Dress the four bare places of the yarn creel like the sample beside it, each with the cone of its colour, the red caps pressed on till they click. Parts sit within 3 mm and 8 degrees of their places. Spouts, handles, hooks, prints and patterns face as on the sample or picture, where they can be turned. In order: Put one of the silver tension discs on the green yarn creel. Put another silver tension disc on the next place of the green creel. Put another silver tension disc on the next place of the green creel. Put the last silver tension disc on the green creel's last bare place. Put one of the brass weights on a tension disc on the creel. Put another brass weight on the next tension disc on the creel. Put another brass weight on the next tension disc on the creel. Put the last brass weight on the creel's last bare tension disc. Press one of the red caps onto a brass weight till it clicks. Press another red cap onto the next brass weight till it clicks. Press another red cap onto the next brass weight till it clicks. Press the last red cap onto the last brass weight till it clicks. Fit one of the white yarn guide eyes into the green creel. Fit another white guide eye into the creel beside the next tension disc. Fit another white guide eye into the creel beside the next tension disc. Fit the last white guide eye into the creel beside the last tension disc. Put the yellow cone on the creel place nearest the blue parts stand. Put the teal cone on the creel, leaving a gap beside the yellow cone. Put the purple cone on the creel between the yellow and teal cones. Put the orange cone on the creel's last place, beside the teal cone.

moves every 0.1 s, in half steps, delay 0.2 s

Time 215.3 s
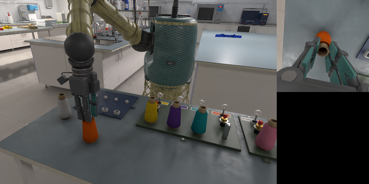C525 R459584378500600500533500594024e435483489

hold
hold
R504486499
R512470501
R537452501
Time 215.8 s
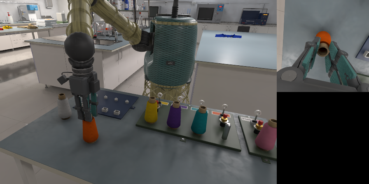C525 R459583379500600500533500594024e435483489

R565444502
R590450503e549462496
R604460504
R608468505
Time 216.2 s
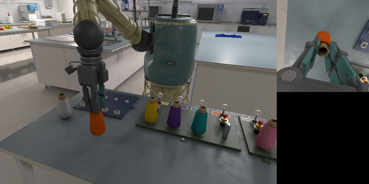C525 R469574379500600500533500594024e438478490

R606468505
R608468505
R608466505
R609466503
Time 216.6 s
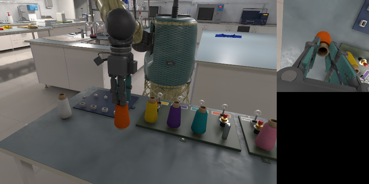C525 R492567380500600500533500594024e450471488

R609466503
R608468505
R608468505
R608468505
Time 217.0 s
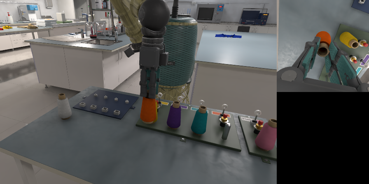C525 R515560381500600500533500594024e463467485

R606468505
R607468503
R609468503
R608468505
